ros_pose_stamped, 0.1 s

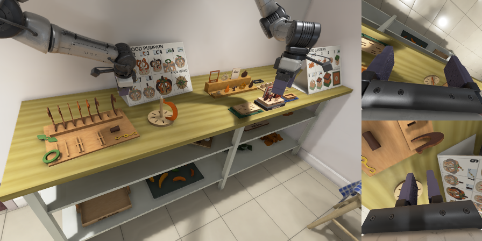R -71 -211 169, -38 9 -92, -88 28 39, 21. L 413 164 280, 5 -4 -100, 12 -99 4, 94. Base. Camera 612 -541 555, -57 58 -59, 67 74 7
right_pose: {position: {x: -0.0706, y: -0.2108, z: 0.1693}, orientation: {x: 0.580, y: -0.790, z: -0.151, w: 0.131}}
right_gripper: {position: 0.0205}
left_pose: {position: {x: 0.4134, y: 0.1645, z: 0.2798}, orientation: {x: 0.998, y: 0.059, z: 0.023, w: 0.020}}
left_gripper: {position: 0.0940}
base: {forward: 0.0000, left: 0.0000, turn_left: 0.000}

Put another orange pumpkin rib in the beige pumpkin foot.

right_pose: {position: {x: -0.0914, y: -0.2396, z: 0.1675}, orientation: {x: 0.421, y: -0.890, z: -0.072, w: 0.162}}
left_pose: {position: {x: 0.4134, y: 0.1644, z: 0.2798}, orientation: {x: 0.998, y: 0.059, z: 0.023, w: 0.020}}
